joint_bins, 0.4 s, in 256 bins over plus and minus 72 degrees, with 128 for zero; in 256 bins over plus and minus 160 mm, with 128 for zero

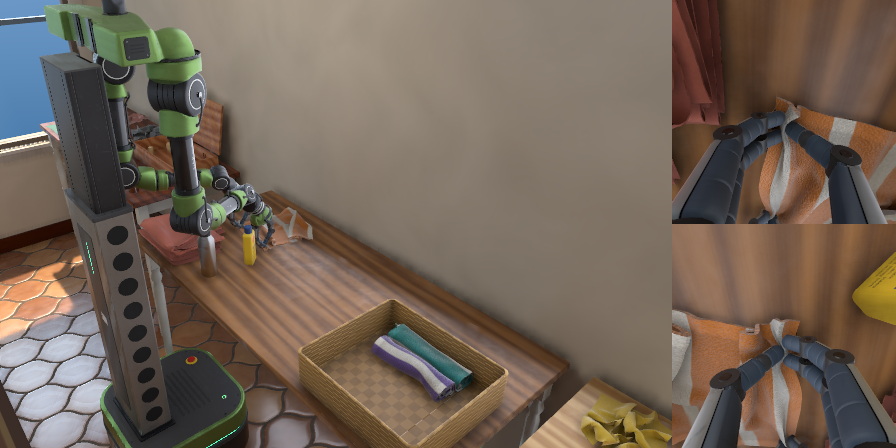R joints -32 -7 90 -27 -49 -136, 431 -47 819, 2 0 -100, -100 0 -2, 0, tips 0 -8 145, 12 7 146, -12 6 147. L joints -16 -11 94 -14 -44 -157, 440 140 819, 0 0 -100, 100 0 0, 0, tips 0 10 145, 12 -7 147, -12 -7 146. Torso joints 757. Base. Camera -562 -1626 1920, 57 66 -48, 76 -65 1

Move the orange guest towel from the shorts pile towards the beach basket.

128 128 131 129 126 127 0 128 129 127 128 128 128 128 128 128 128 127 131 129 126 127 0 128 125 126 128 130 127 128 130 127 128 128 128 128
